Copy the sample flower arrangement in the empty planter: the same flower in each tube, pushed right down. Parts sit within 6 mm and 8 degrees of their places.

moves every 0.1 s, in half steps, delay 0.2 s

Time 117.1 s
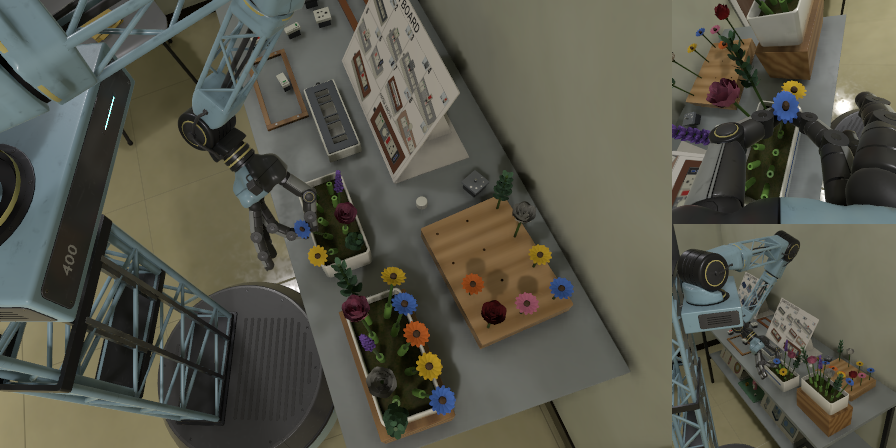C563 R446731365556564447418531451000t500487675i530600673m500510677r470600674e472591402

R504516504
R504514504
R502510502
hold
hold
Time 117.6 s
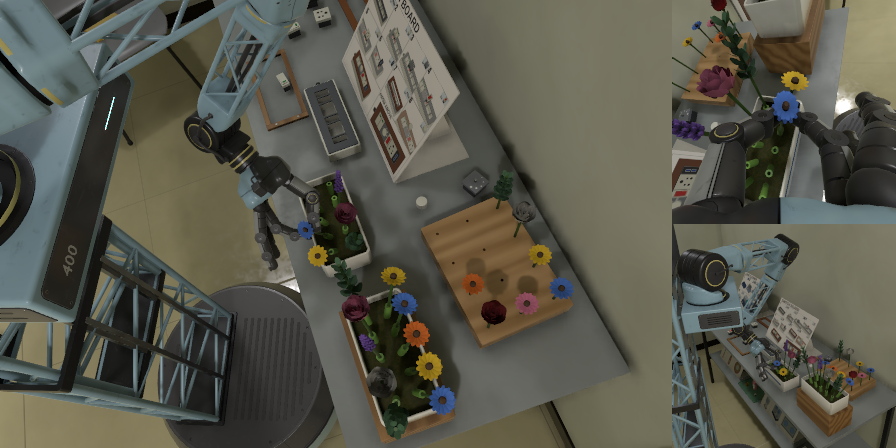C563 R447736367556564447418531451000t500487675i530600673m500510677r470600674e471594403

hold
R504510502
R506520506
R506526506
R506524506t500503499m500496499
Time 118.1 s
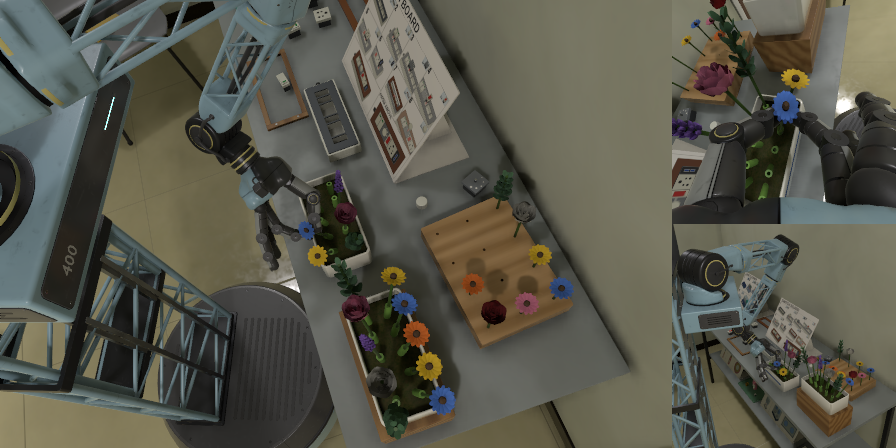C563 R448737367556564447418531451000t500487675i530600673m500510677r470600674e471595403

Rt500501500m500499500
R500502500t500499500m500501500
hold
Rt500499500
Rt500498500m500501500
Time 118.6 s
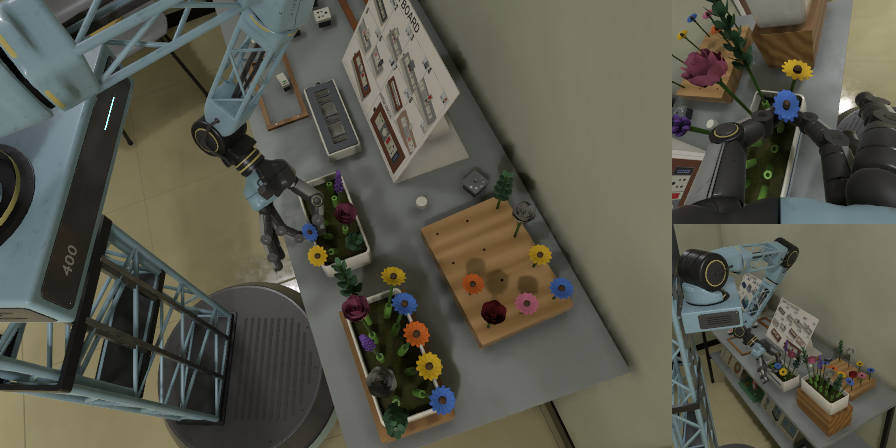C563 R448741368556564447418531451002t500486675i530600673m500512678r470600674e471599403

Rt500496500m500503500
hold
Rt500498500i500508496m500503500r500508496
Rt500499500i500514492r500516490
Rt500499500i500515490m500502500r500519488
R492494508i500514490r500514490
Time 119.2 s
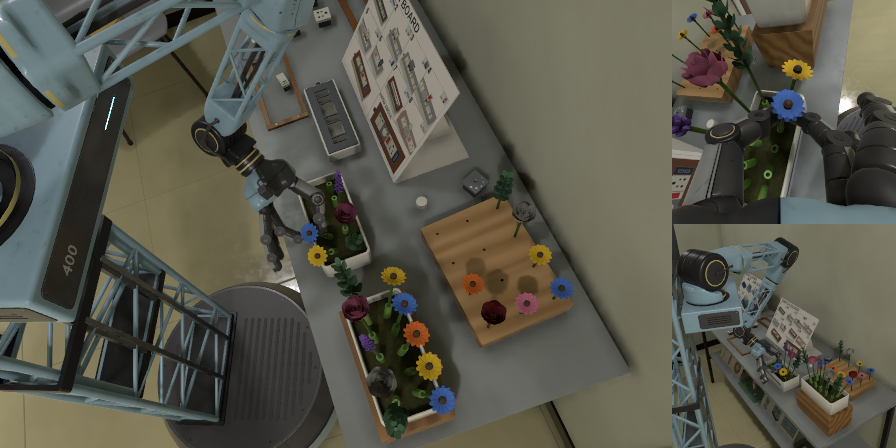C563 R448741368556564447418531451009t500482675i530607670m500515678r470607670e471598403

R483488520i500511492r500509493
R475484533r500505495
R469482541t500499501i500504497r500504497
R465474545i500502498
R459464545
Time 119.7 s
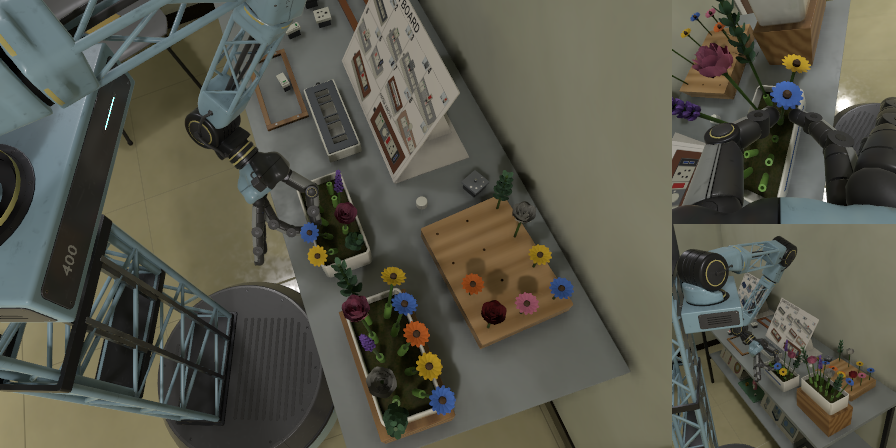C563 R445738372556564447418531451011t500482675i530623658m500516678r470623658e469597405

R459454539
R463448529i500503497
R480450519i500505496
R500458518
R523456523498494500500i500502498
